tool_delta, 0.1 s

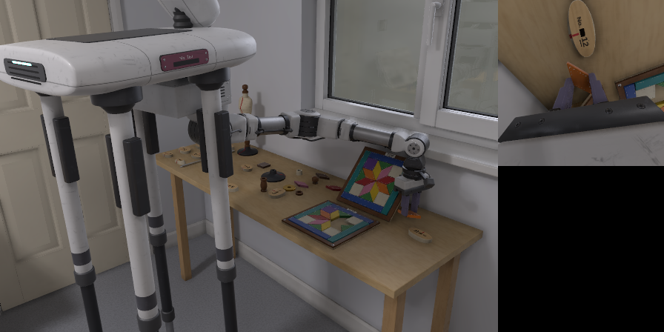R 498 683 1303, -1 100 0, -90 0 -44, 30. Base. Camera 741, -1 36 93, 100 4 0

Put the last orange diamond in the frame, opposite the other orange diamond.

R473559495500500518497 B500500500
